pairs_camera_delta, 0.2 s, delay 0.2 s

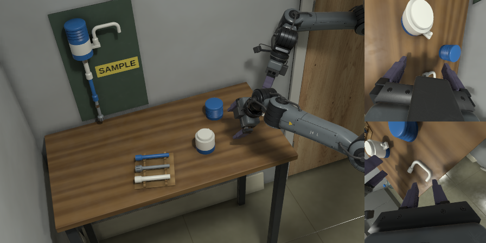R 318 -119 1644, -29 88 37, 32 -28 91, 36. L 189 5 1545, -35 36 87, -15 -93 33, 94. Base. Camera 1947, -7 -72 -69

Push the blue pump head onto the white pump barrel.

R: position x=-24 y=+6 z=-6 rotation rx=-8.5 ry=+27.8 rz=+14.2 | L: position x=-14 y=-28 z=+10 rotation rx=-5.4 ry=+0.5 rz=+17.9 | base forward=+0 left=+0 turn_left=+0.0
